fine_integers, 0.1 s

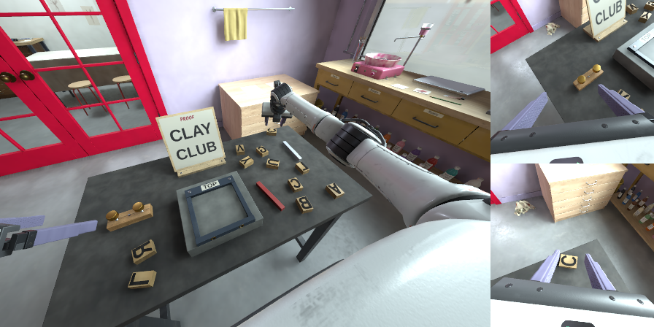R 748 -476 66, 52 -33 -79, -53 -85 0, 63. L 490 284 122, 50 -29 -82, -50 -86 0, 128. Base. Camera 144 -35 496, 65 -30 -70, -42 -91 0
74799,-47622,6618,27035,-7680,9305,6325,49036,28404,12189,27560,-7464,8730,12800,0,0,0

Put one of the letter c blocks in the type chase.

74883,-47442,6118,27040,-7679,9308,6325,49032,28403,12198,27561,-7464,8730,12800,-12,7,0
